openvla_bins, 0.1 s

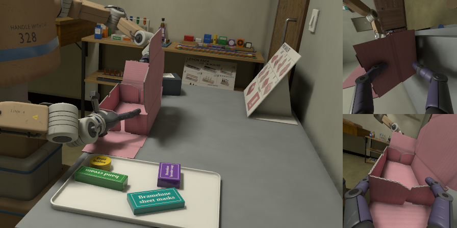R -166 -3 1084, 24 -20 95, 96 -7 -26, 116, tips 0 -66 146, 0 67 146. L -111 -128 1331, -12 60 -79, 9 80 59, 53, tips 0 36 146, 0 -34 146. Base. Camera 1212, 10 -94 -33

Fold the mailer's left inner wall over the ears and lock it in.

128 128 128 128 128 128 205 128 128 128 128 128 128 128 129 127 128 128 128 113 128 128 128 128 127 129 128 128 128
